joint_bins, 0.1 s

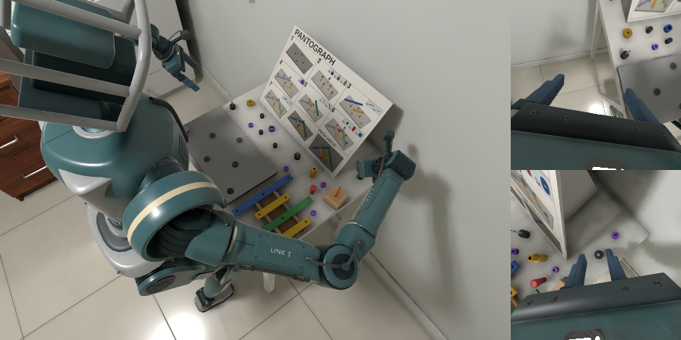R joints 57 43 -57 70 -95 68 -44, 594 -254 79, 24 43 -87, 87 -49 0, 36. L joints 94 105 -114 131 -107 46 5, 349 372 116, 45 -20 -87, -42 -91 -1, 110. Torso joints 371. Base. Camera 59 -480 928, 26 43 -87, 82 -57 -4

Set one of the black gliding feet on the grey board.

128 127 128 127 128 128 127 82 128 128 128 128 128 128 128 255 128 128 128 128
